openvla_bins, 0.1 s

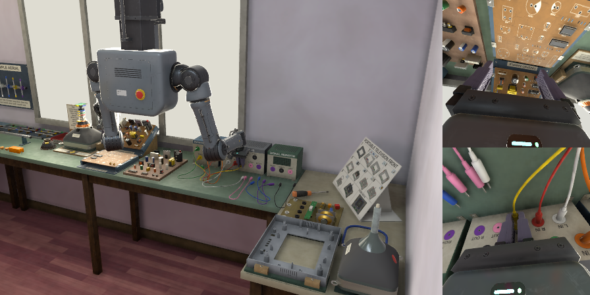R 115 96 2280, 16 75 64, -92 -13 38, 12. L -639 -69 2354, 15 76 64, -92 -13 38, 94. Base. Camera 887, 0 -95 -33

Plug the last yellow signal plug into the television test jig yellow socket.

129 126 131 128 128 128 0 128 128 128 128 128 128 255 128 128 128
